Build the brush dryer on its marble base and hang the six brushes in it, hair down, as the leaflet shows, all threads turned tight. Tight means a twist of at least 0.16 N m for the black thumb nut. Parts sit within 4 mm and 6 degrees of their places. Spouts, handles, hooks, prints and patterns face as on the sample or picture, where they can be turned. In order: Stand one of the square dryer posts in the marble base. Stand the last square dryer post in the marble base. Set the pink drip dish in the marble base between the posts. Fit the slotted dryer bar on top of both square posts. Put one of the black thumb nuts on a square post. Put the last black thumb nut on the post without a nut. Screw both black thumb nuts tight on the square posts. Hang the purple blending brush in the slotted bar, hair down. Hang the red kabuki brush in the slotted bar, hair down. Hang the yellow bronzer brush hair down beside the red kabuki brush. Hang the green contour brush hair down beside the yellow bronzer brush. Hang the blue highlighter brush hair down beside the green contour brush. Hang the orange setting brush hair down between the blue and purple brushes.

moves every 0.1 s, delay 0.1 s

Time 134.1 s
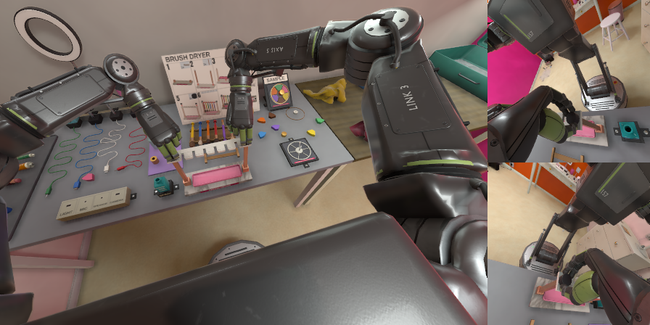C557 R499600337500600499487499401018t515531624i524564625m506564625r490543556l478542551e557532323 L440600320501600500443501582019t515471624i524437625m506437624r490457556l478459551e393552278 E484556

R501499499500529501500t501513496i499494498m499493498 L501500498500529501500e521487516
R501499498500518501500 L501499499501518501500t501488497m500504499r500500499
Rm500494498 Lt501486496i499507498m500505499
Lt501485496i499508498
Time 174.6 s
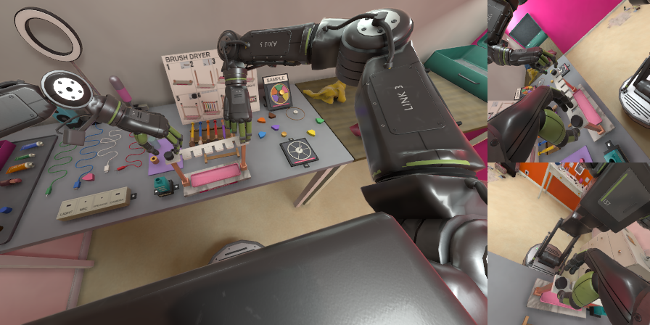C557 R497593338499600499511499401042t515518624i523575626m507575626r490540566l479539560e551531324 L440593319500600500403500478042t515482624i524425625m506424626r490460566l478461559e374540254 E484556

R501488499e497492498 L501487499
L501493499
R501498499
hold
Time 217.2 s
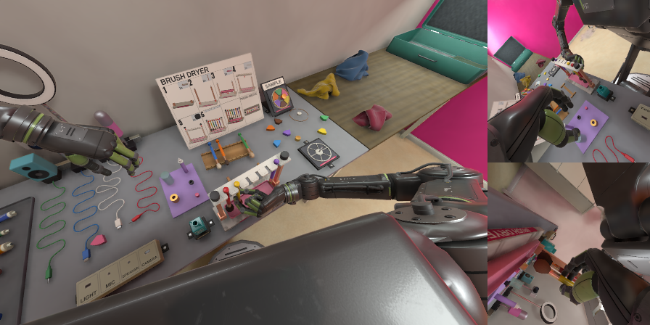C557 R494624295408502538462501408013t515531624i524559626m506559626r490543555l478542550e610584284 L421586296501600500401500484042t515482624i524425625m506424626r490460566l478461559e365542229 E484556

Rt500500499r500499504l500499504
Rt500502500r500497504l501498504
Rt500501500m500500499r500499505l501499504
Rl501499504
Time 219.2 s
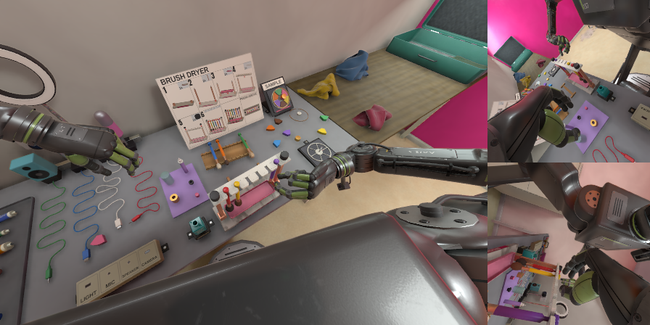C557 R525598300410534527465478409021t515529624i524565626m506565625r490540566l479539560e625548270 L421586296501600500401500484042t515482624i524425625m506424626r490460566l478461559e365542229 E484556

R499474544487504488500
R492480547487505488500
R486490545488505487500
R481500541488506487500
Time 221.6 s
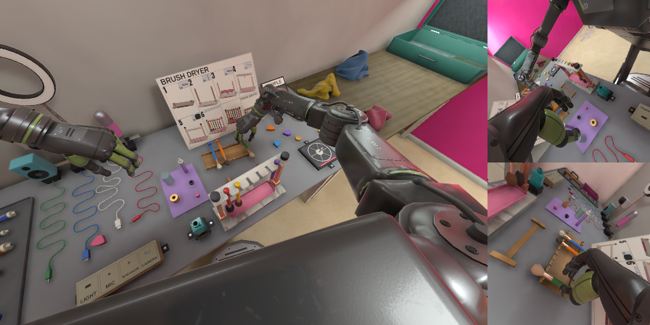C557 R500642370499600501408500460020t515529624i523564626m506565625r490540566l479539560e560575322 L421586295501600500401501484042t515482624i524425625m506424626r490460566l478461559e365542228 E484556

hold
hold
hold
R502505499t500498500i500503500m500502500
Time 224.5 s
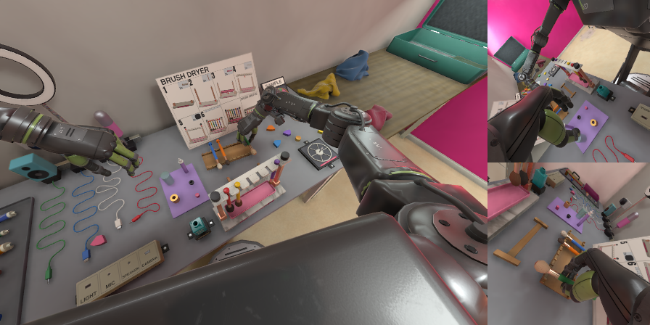C557 R503640368497600504409499459008t515535624i524558625m507559625r490540560l479539554e570574320 L421586295501600500401501484042t515482624i524425625m506424626r490460566l478461559e365542228 E484556

R542487475509494513500
R544492472510493514500
R543494472510492514500r499501499l500501499
R543494472511493514500
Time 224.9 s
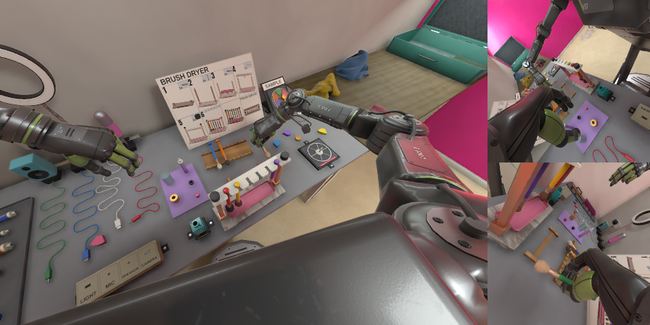C557 R518635359480597516413490451008t515535624i524558625m507559625r490541557l479540552e591574310 L421586295501600500401501484042t515482624i524425625m506424626r490460566l478461559e365542228 E484556

R540492469511493514500
R537489466511494514500r500501499l500501499
R533486462512494514500
R531484459513495513500
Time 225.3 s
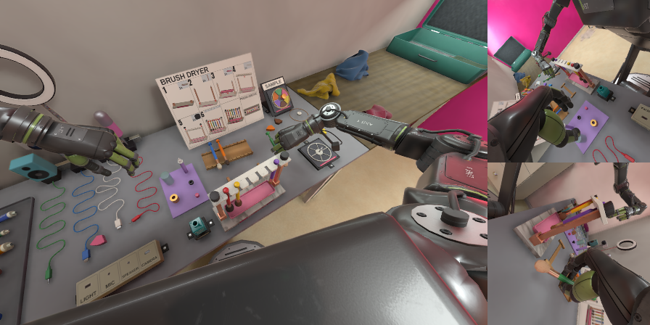C557 R534631347459586529422482440008t515535624i524558625m507559625r490542557l478541552e611570292 L421586296501600500401501484042t515482624i524425625m506424626r490460566l478461559e365542228 E484556

R528482456513495513500
R524481455513495513500
R518482454513495513500
R512484453513495513500
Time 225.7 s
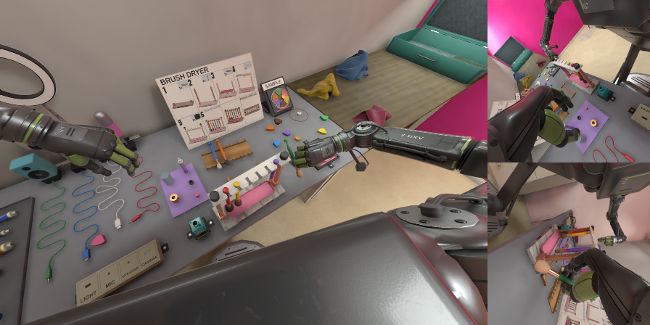C557 R546622327439567542431481430008t515535624i524558625m507559625r490542556l478542551e624551271 L421586296501600500401500484042t515482624i524425625m506424626r490460566l478461559e364542229 E484556

R501486454513495513500
R490489455514494513500
R478495459514494512500
R469501465514494512500
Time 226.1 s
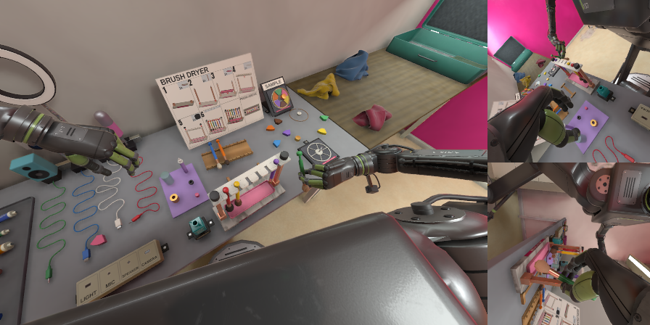C557 R545617308425545548440483422008t515535624i524558625m507559625r490542556l478542551e625542266 L421586296501600500401500484042t515482624i524425625m506424626r490460566l478461559e364542229 E484556

R460506472515494512500
R454510478515494512500
R452511480514494511500
R453511482513494511500
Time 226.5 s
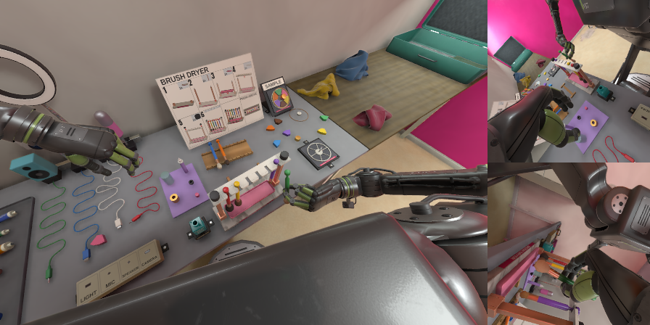C557 R529618298416523549447490416008t515535624i524558625m507559625r490542556l478542551e624552270 L421586296500600500401500484042t515482624i524425625m506424626r490460566l478461559e365542229 E484556

R456510487512495510500e485544520
R461509493510496508500
R473505499507497505500
R485502503
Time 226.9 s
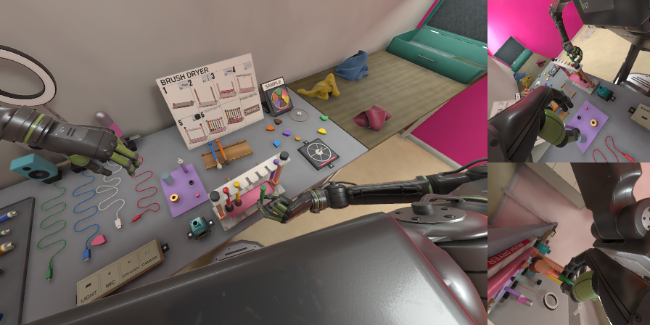C557 R509623292411500545455498411008t515535624i524558626m507559625r490542556l478542551e617573279 L421587296501600500401500484042t515482624i524425625m506424626r490460566l478461559e365542229 E484556

R494500503t503512496i498492497r500501500
hold
hold
hold
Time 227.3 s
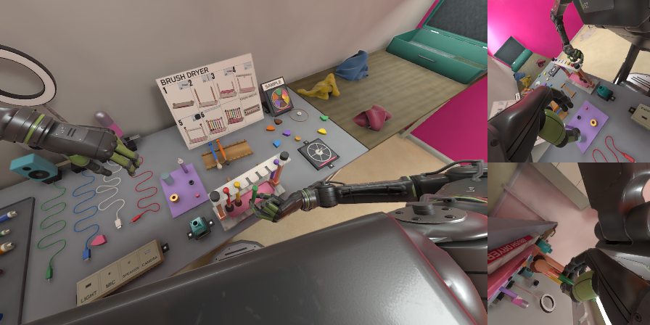C557 R506623293410499544456499410008t516535624i524558625m507559624r490543556l478542551e617575280 L421587296501600500401500484042t515482624i524425625m506424626r490460566l478461559e365542229 E484556

hold
R498498503
R497497506499500499500
R495498508
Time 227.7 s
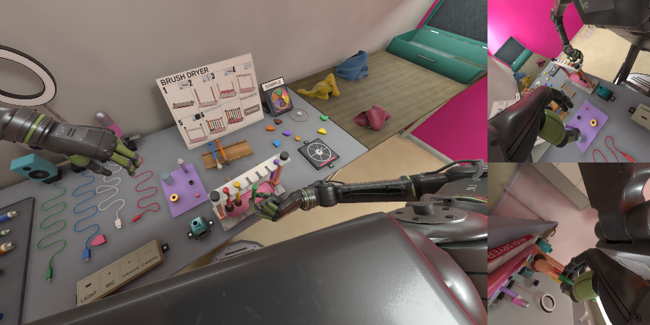C557 R505623294410500544456499410008t516535624i524558625m507559624r490543556l478542551e616575281 L421587296501600500401500484042t515482624i524425625m506424626r490460566l478461559e365542229 E484556

R494498508499500499500
R494498509
R494498509
R495500508
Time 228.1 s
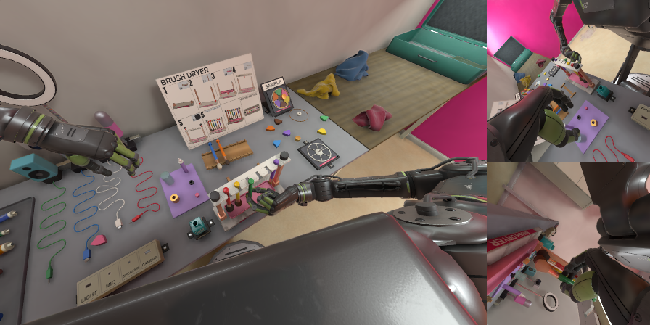C557 R503623298410501544456499410008t516535624i524558625m507559624r490543556l478542551e615576282 L421587296501600500401500484042t515482624i524425625m506424626r490460566l478461559e365542229 E484556

R496501506
R497501504
R498501501
R500501500
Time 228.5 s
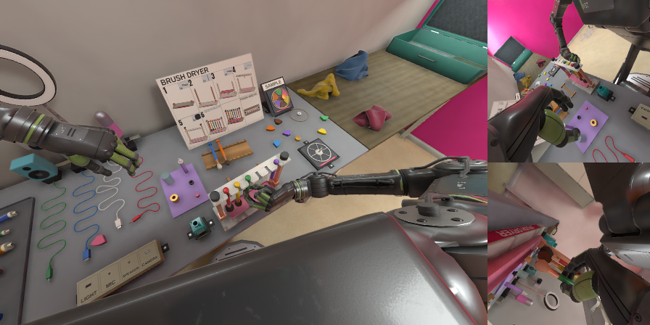C557 R501623301410501544456498410008t516535624i524558625m507559624r490543556l478542551e613578284 L421587296501600500401500484042t515482624i524425625m506424626r490460566l478461559e365542229 E484556

hold
hold
hold
R500499498499500500500t501510497i499494498m499496499
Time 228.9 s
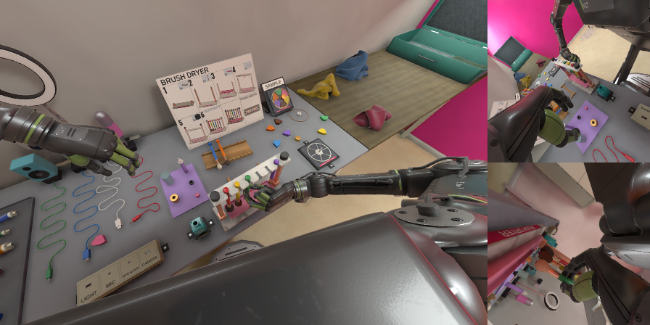C557 R501624301410501544456498410008t516535624i524558625m507559624r490543556l478542551e613578284 L421587296501600500401500484042t515482624i524425625m506424626r490460566l478461559e365542229 E484556

Rt500504499i500498499m500498499
R501499499t500499500i500501500m500501500
R501499499501500500500t500497500i500503500m500503500
Rt500496500i500504500m500504500
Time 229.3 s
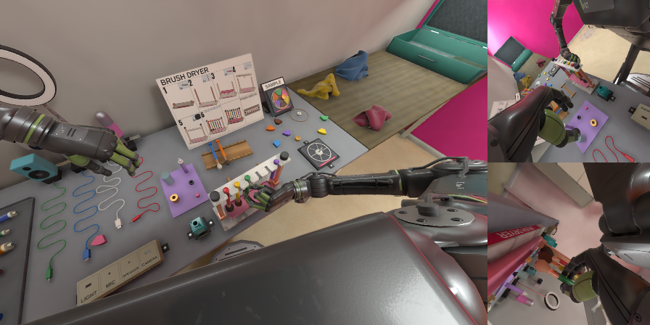C557 R501624301410502544456498410011t515533624i524559625m507560625r490543556l478542551e613578284 L421587296501600500401500484042t515482624i524425625m506424626r490460566l478461559e365542229 E484556

hold
Ri500503500r500499502l500499501
Rm500501500r500500504l501498505
Rr500499504l500499503
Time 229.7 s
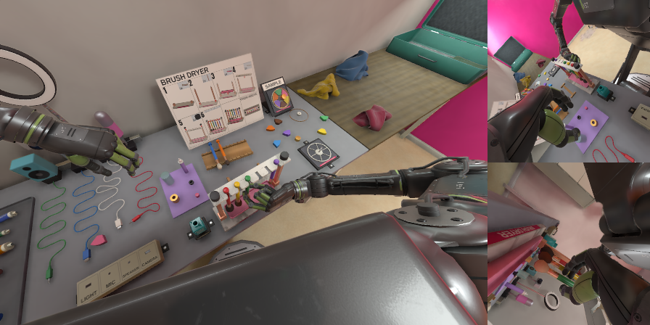C557 R501624300410502544456498410018t515530624i524563625m507563625r490542557l478541552e613578284 L421587296501600500401500484042t515482624i524425625m506424626r490460566l478461559e365542229 E484556

Rm500501500r500497504l501499505
Rr500498504l501499504
Rr500499505
R503499498l500500502
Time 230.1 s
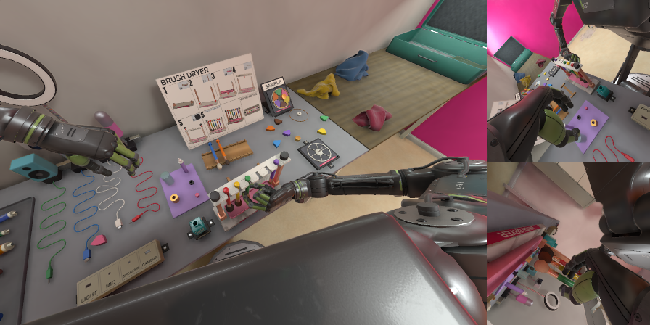C557 R501624300410502544456498410019t515530624i524564625m507564625r490540564l479539558e613578284 L421587296501600500401500484042t515482624i524425625m506424626r490460566l478461559e365542229 E484556

R511499494
R520499492499500500500l500500501
R530497492498501499500
R537496498496502497500
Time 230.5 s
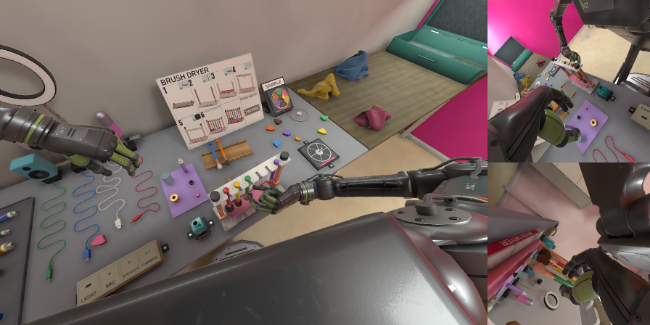C557 R507624298411502545455498411019t515530624i524564625m507564625r490540566l479539559e616575282 L421587296501600500401501484042t515482624i524425625m506424626r490460566l478461559e365542229 E484556

R542494508492503495500
R544494518488504493500
R544492525486505492500
R542493530486505491500
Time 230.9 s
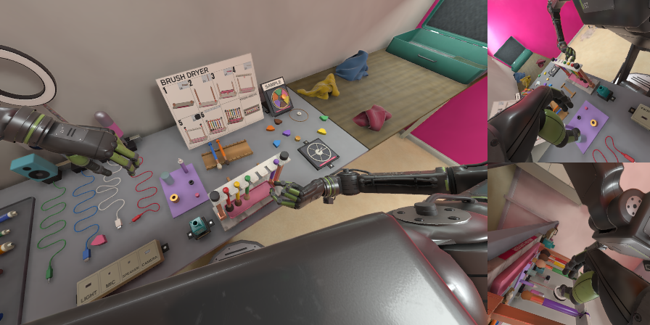C557 R528621305414519548449488415019t515530624i524564625m507564625r490540566l479539559e623559274 L421586296501600500401500484042t515482624i524425625m506424626r490460566l478461559e365542229 E484556

R538494534486506490500
R530497537486507489500
R519502541486507488500
R506507544487507488500
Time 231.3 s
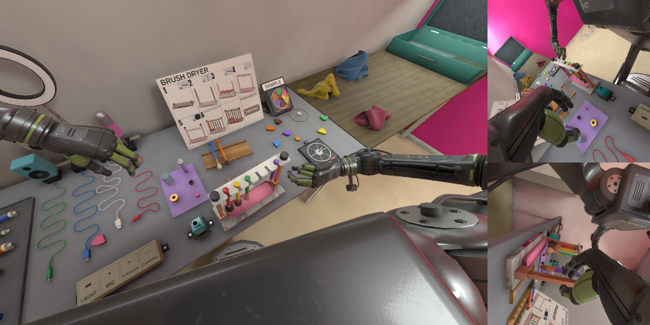C557 R542622321424543549439480423019t515530624i524564625m507564625r490540566l479539559e623555273 L421586296500600500401500484042t515482624i524425625m506424626r490460566l478461559e364542229 E484556

R491510546487506488500
R479512545486505488500
R471513542485504488500e478526536
R465513538485504488500e472521541
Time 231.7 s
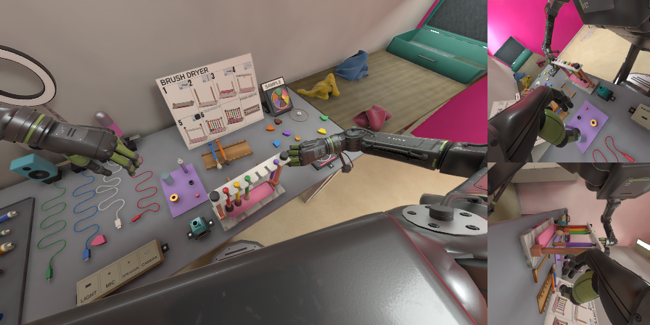C557 R537627338435562544431477431019t515530624i524564625m507564625r490540566l479539559e619563281 L421586296500600500401500484042t515482624i524425625m506424626r490460566l478461559e364542229 E484556

R459511533485504488500
R455509525486504488500
R450506517487504487500
R447503510488505486500
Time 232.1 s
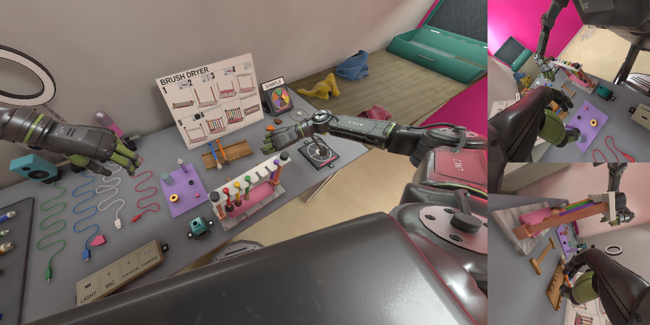C557 R516633352452583529423476441019t515530624i524564625m507564625r490540566l479539559e601571303 L421586296500600500401500484042t515482624i524425625m506424626r490460566l478461559e365542228 E484556

R445501505489505486500
R444500502490506486500
R444500501490506486500
R444501501489506486500
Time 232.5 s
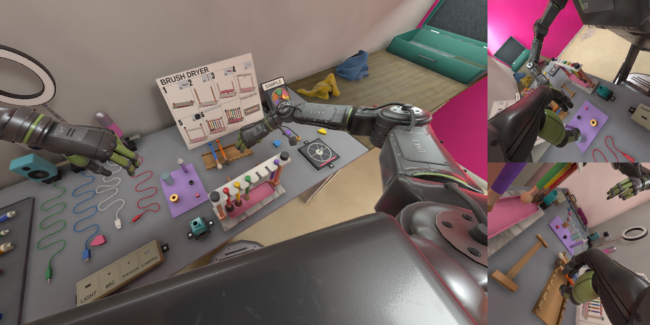C557 R493635353473595517415485450019t515530624i524564625m507564625r490540566l479539559e581567318 L421586296500600500401500484042t515482624i524425625m506424626r490460566l478461559e365542228 E484556

R444501501489505486500
R447503501490505487500
R453508501492505489500
R464511500494504491500
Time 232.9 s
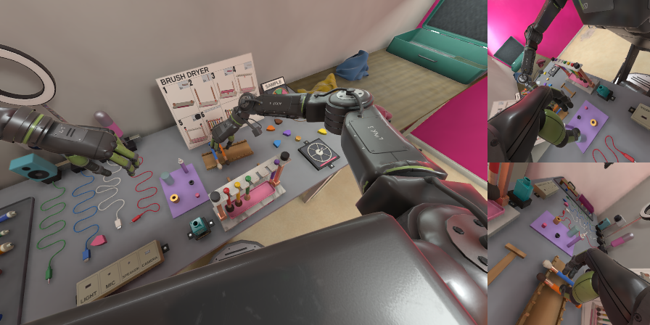C557 R473637354491599505410494458019t515530624i524564625m507564625r490540566l479539559e559565324 L421586296501600500401500484042t515482624i524425625m506424626r490460566l478461559e365542228 E484556

R479513499496502495500
R492511499
R500505499500500500500
hold
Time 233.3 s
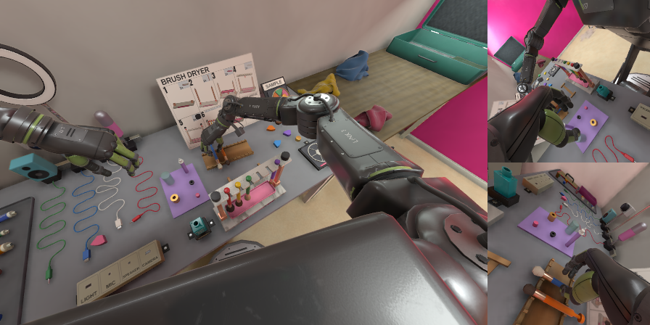C557 R465642354498600500408498460019t515530624i524564625m507564625r490540566l479539559e542568324 L422586296501600500401501484042t515482624i524425625m506424626r490460566l478461559e365542228 E484556

hold
hold
hold
hold
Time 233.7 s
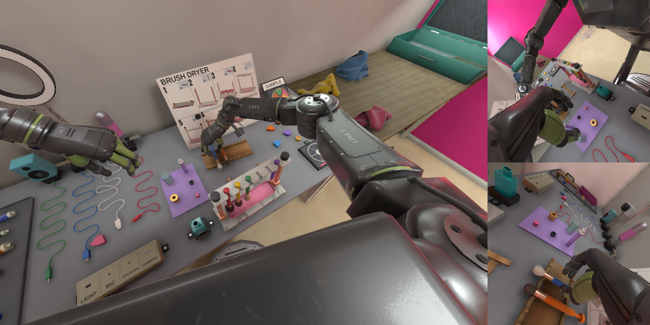C557 R465642354498600500408498460019t515530624i524564625m507564625r490540566l479539559e542568324 L421586296501600500401501484042t515482624i524425625m506424626r490460566l478461559e365542228 E484556

hold
hold
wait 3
R502504499t500497500i500503500m499503500
R503510499
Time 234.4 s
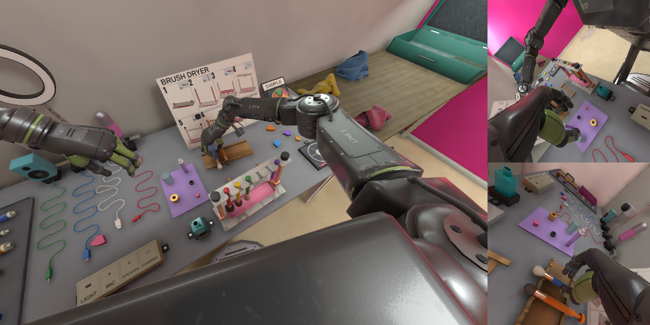C557 R465642354498600500408498460019t515530624i524564625m507564625r490540566l479539559e542568324 L421586296501600500401501484042t515482624i524425625m506424626r490460566l478461559e365542228 E484556

R502514499
R501513499
R501511499
R501507499
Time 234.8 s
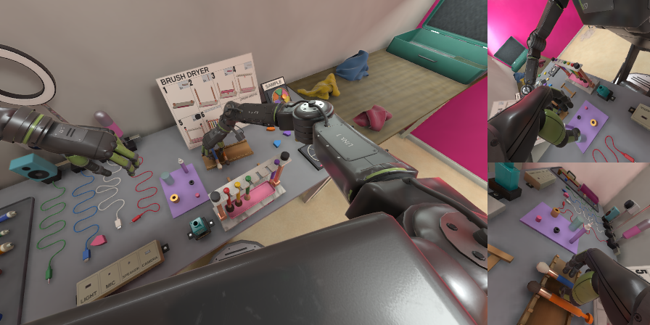C557 R466649354498600500408498460025t515527624i524567625m506567625r490540566l479539559e540573323 L421586296501600500401501484042t515482624i524425625m506424626r490460566l478461559e365542228 E484556

R501503499
hold
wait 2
R502499499500501500500t500506500i500495500m500496500
hold
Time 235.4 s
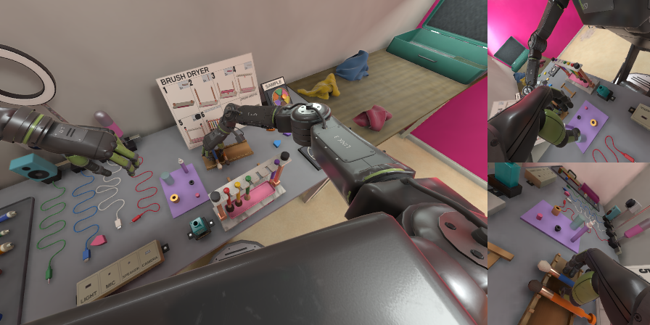C557 R466650354498600500408498460025t515527624i524567625m506567625r490540566l479539559e540573322 L421586296501600500401501484042t515482624i524425625m506424626r490460566l478461559e365542228 E484556

Ri499495500m500496500
R501498499500499500500t500504500i499494500m500496500
Rt500504500i500495500m500496500
Rt500504500m500496500
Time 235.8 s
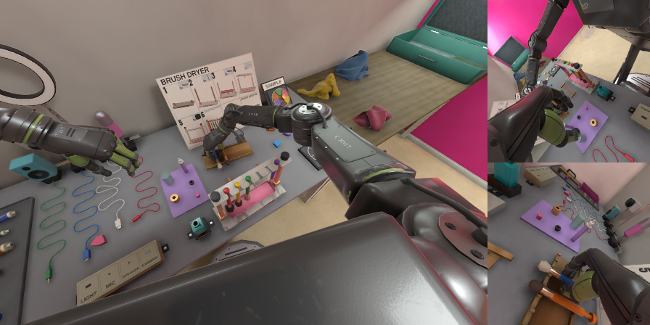C557 R466650354498600500408498460012t515533624i524560626m506561625r490540566l479539559e540573322 L421586296501600500401501484042t515482624i524425625m506424626r490460566l478461559e365542228 E484556

R501499499t500499500i500500499m500496501
Rt500502499i499497499m501500500
Rt500507498i499495499m500499499l500500499
Rt501513496i499493498m500497497r500500497l500500497
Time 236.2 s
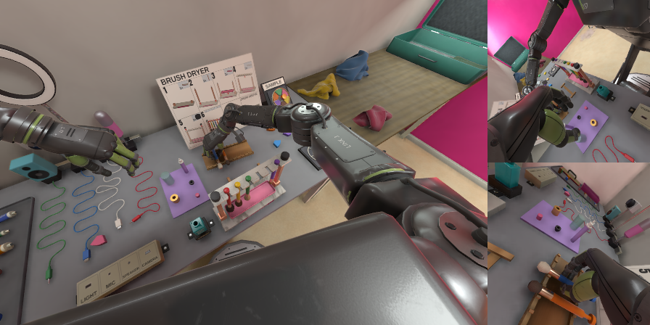C557 R466650354498600500408498460010t515534625i524558626m506559625r490540566l479539559e540573322 L421586296501600500401501484042t515482624i524425625m506424626r490460566l478461559e365542228 E484556

R501498499t501515495m499495497l501500497
R501492499i499493498r500500497
R502484499t501513496m500495498r500500497l501501498
R505475498501499501500i498492497l501500498
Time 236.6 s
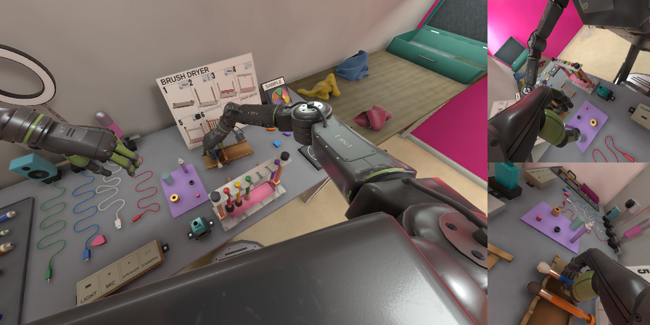C557 R466647354498600500408498460008t515535624i524558626m506559625r490540562l479540556e541571323 L421586296501600500401501484042t515482624i524425625m506424626r490460566l478461559e365542228 E484556

R508469497502499503500r500500497l500500498
R516464495504497507500r500500497l500500498e536477505
R523461492505496510500
R530458490506495513500t502513496i499493498r500501498l500501498
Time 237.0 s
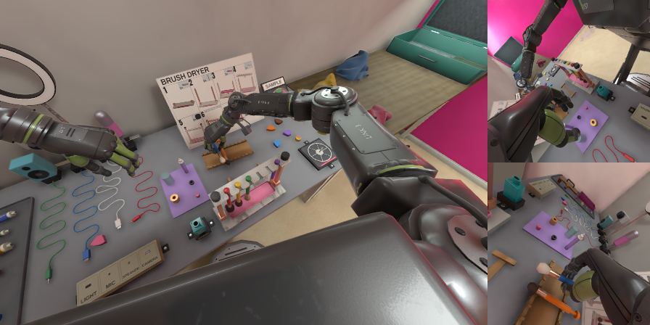C557 R472632352489599505410492456008t514535624i523558625m506559625r490540559l479540553e557562325 L421586295501600500401501484042t515482624i524425625m506424626r490460566l478461559e365542228 E484556

R534457488507494515500
R536457488507493515500
R536458488507493515500t503513496r499501499l500501499
R535458488507493515500
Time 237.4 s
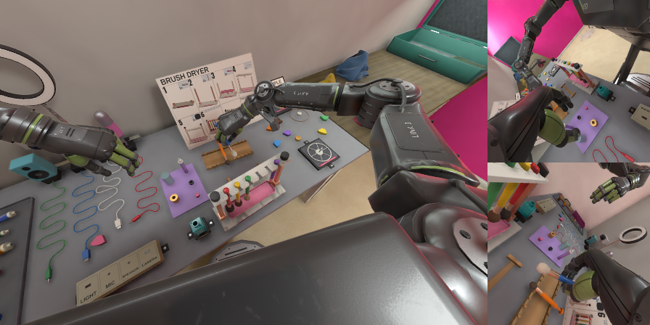C557 R483616348469594513417480448008t515535624i524558626m506559625r490541558l479541552e576558321 L421586296501600500401501484042t515482624i524425625m506424626r490460566l478461559e365542228 E484556

R535459488507493515500
R535459488507493516500r500501499
R536460487507493516500
R537463483508493515500
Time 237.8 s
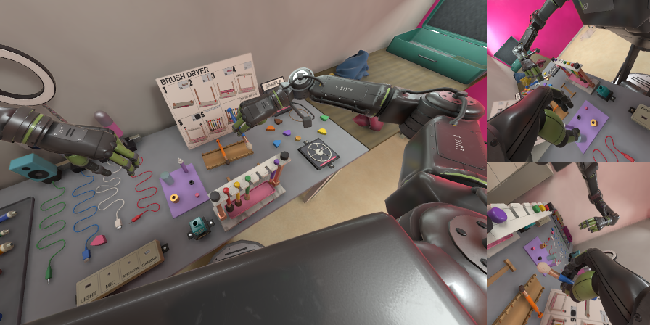C557 R498598343447582520429469437008t515535624i524558626m506559625r490542557l478542551e596558310 L421586296501600500401501484042t515482624i524425625m506424626r490460566l478461559e365542228 E484556

R538466479508493515500
R539472474509493515500
R539479469510494515500
R536487464511494514500
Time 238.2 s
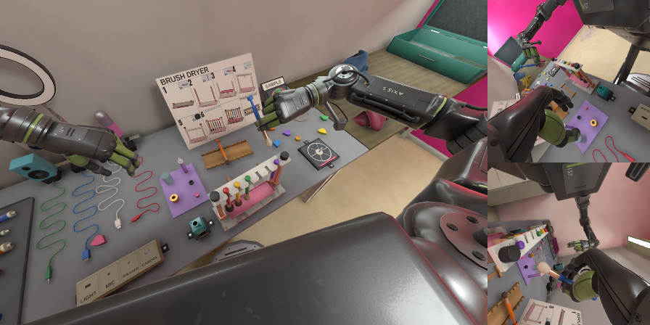C557 R515583332426563525445464425008t515535624i524558626m506559625r490542556l478542551e615556289 L421586296501600500401501484042t515482624i524425625m506424626r490460566l478461559e365542228 E484556

R532495461512494513500
R523506458513495512500
R514517457514496511500
R504528457516496509500
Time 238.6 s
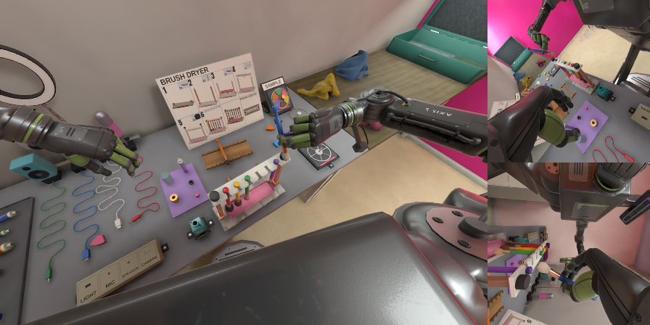C557 R525583317416545529455470416008t515535624i524558626m506559625r490542556l478542551e623552275 L421586296501600500401500484042t515482624i524425625m506424626r490460566l478461559e364542229 E484556

R498536459517497508500
R494542464516498509500
R491545470516499510500
R487548477515500510500
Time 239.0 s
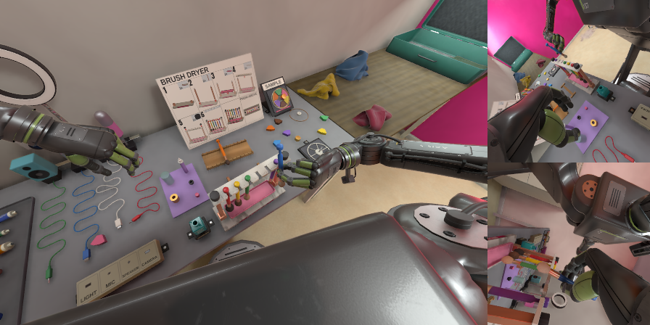C557 R523601300409522536461487409008t515535624i524558626m506559625r490542556l478542551e625550269 L421586296501600500401500484042t515482624i524425625m506424626r490460566l478461559e365542229 E484556

R486550484514501510500
R484547491512501509500e485535530
R484539497510501508500e484533527
R487524502507501505500
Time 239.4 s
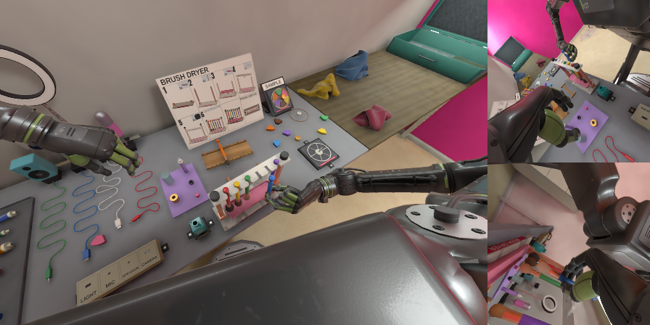C557 R516620296408503540460497408008t515535624i524558626m506559625r490542556l478542551e619564281 L421586296500600500401500484042t515482624i524425625m506424626r490460566l478461559e365542229 E484556

R491512505
R495503504501500500500
hold
hold
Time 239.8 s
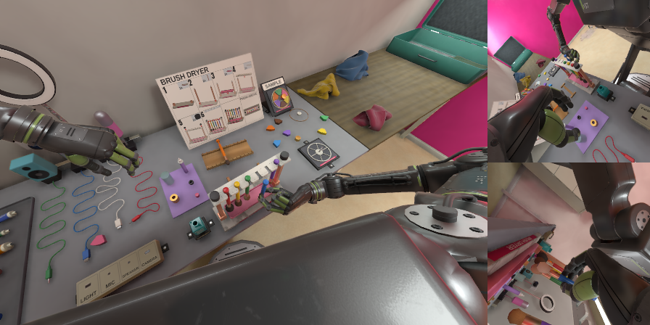C557 R514623298409500540460499409008t515535624i524558626m506559625r490542556l478542551e617568283 L421586296501600500401500484042t515482624i524425625m506424626r490460566l478461559e365542229 E484556

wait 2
R499499502499500500500
R497498505
R495498508498500499500
R494498509498500499500
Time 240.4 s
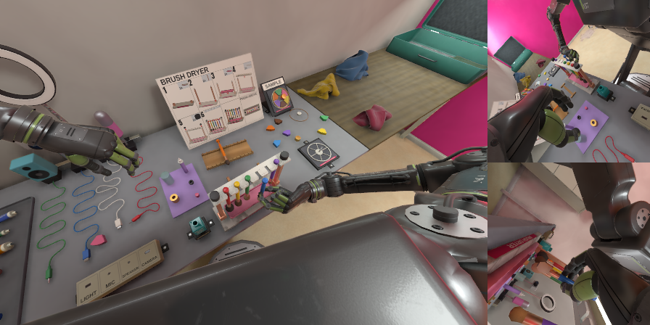C557 R513623299409500540460498409008t515535624i524558626m506559625r490542556l478542551e617568284 L421586296501600500401500484042t515482624i524425625m506424626r490460566l478461559e365542229 E484556

R493498509
R494499508
R495500507
R496501506
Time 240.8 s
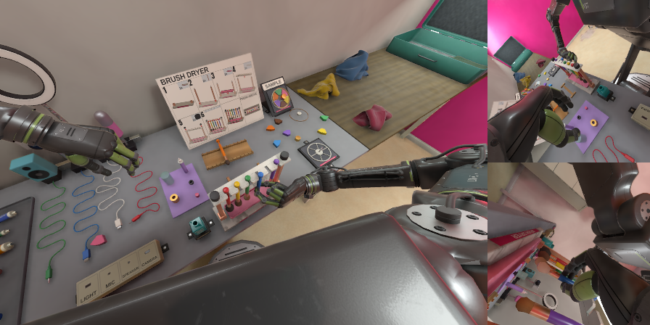C557 R510623304408502540460496409008t515535624i524558626m506559625r490542556l478542551e615570287 L421586296501600500401500484042t515482624i524425625m506424626r490460566l478461559e365542229 E484556

R497502504
hold
R500500500
hold
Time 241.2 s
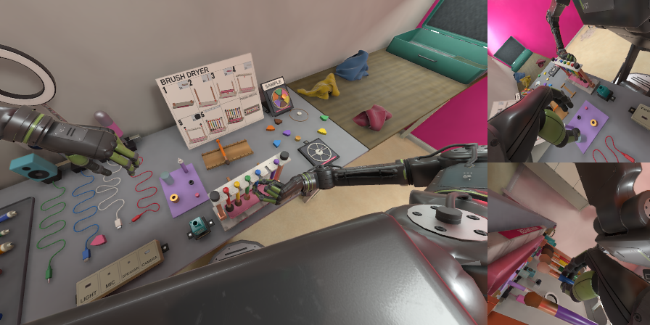C557 R509624305408502540460496409008t515535624i524558626m506559625r490542556l478542551e614571288 L421586296501600500401500484042t515482624i524425625m506424626r490460566l478461559e365542228 E484556

hold
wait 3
R499500499
hold
hold
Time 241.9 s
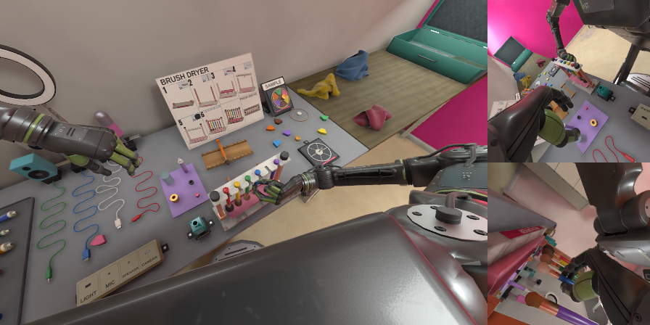C557 R509624305408502540460496409008t515535624i524558626m506559625r490542556l478542551e614571288 L421586296501600500401500484042t515482624i524425625m506424626r490460566l478461559e365542229 E484556

hold
R500499499499500500500t501506499i499496499m500497499
Rt500499500i500499500m500499500
Rt500498500i500502500m500502500
R500499499501500500500t500496500i500504500m500505500
Ri500505500m500505500
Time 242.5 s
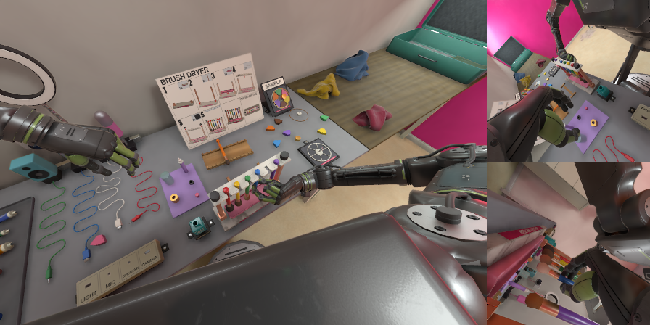C557 R509624305409502540460496409012t515533625i524559626m507560625r490542556l478542551e613571288 L421586296501600500401500484042t515482624i524425625m506424626r490460566l478461559e365542228 E484556

Ri500505500m500502500r500500501l500500501
R501499499r500500503
Rt500499499i500501499r500499503l501498505
R502499498t500499500r500498507l500499503
